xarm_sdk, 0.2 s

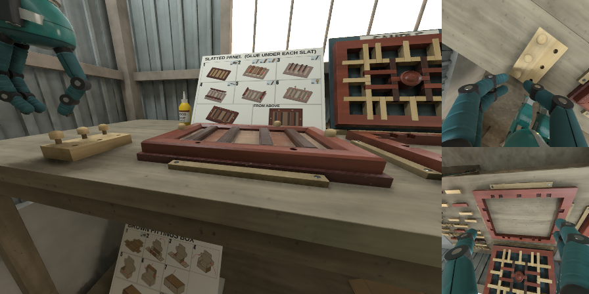R 370 -371 203, 29 -17 -94, 2 98 -17, 126, tips 0 -75 146, 12 74 147, -12 74 147. L 358 366 89, -7 12 -99, 48 -86 -14, 25, tips 0 22 146, 12 -20 146, -12 -20 147. Base. Head 14 17. Camera 181 23 95, 93 23 -30, 25 -97 0
right.set_servo_cartesian([370.2, -370.8, 202.6, -169.6, 16.9, -178.1])
right.set_gripper_position(850)
right.move_thumb(0.0, -74.9, 145.6)
right.move_index(11.5, 73.7, 146.7)
right.move_middle(-11.5, 73.7, 146.7)
left.set_servo_cartesian([358.1, 365.5, 89.4, -172.0, -0.1, 29.3])
left.set_gripper_position(165)
left.move_thumb(0.0, 21.7, 145.8)
left.move_index(11.5, -20.0, 146.4)
left.move_middle(-11.5, -20.0, 147.0)
base.move(0.0, 0.0, 0.0)
head.move(14.2, 17.2)

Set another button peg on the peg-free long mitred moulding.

right.set_servo_cartesian([370.3, -370.8, 202.5, -169.6, 16.9, -178.1])
right.move_index(11.5, 73.6, 146.8)
right.move_middle(-11.5, 73.6, 146.8)
left.set_servo_cartesian([360.6, 366.1, 75.9, -172.0, -0.1, 29.3])
left.set_gripper_position(167)
left.move_thumb(0.0, 22.3, 146.0)
left.move_index(11.5, -20.1, 146.3)
left.move_middle(-11.5, -20.1, 146.9)
